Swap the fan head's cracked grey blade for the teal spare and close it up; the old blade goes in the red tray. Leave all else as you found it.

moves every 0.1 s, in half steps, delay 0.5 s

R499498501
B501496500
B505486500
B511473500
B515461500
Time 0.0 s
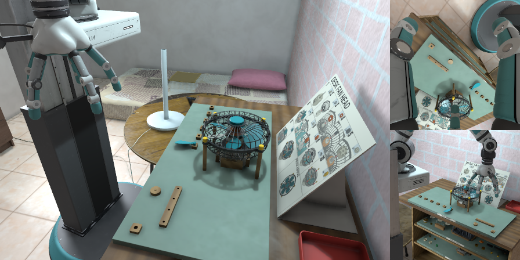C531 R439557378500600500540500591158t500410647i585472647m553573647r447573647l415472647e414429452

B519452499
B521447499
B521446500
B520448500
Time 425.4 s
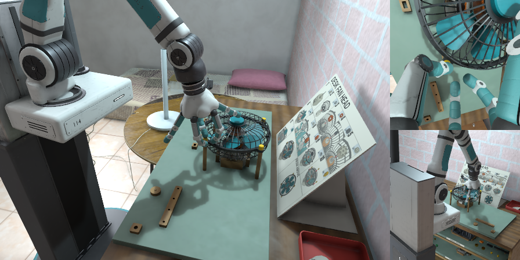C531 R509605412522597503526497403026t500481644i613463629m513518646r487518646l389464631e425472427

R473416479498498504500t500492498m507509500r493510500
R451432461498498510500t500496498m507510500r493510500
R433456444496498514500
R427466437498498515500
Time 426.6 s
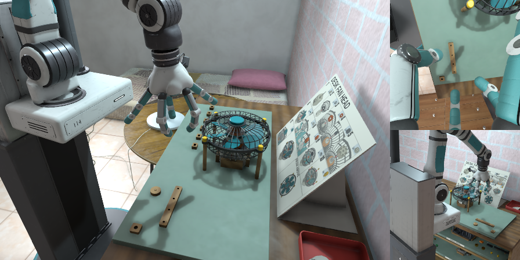C531 R485581391506600501529499404070t500457647i613463629m525535646r475535647l388463630e403468433

hold
hold
hold
hold
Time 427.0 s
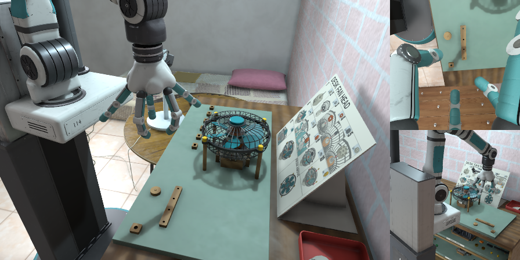C531 R478578385500600500530500405070t500457647i613463629m525535646r475535647l388463630e402468433

hold
hold
hold
hold
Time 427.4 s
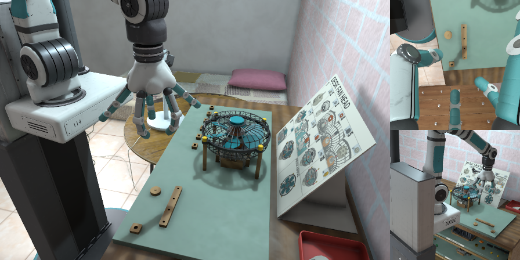C531 R478578385500600500530500405070t500457647i613463629m525535646r475535647l388463630e402468433

hold
hold
hold
hold
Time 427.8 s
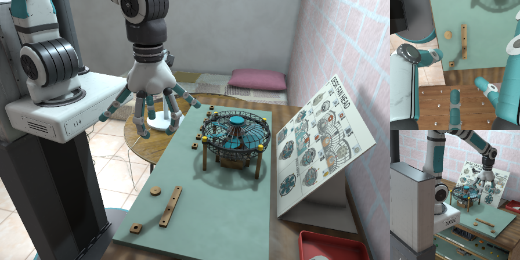C531 R478578385500600500530500405070t500457647i613463629m525535646r475535647l388463630e402468433

done
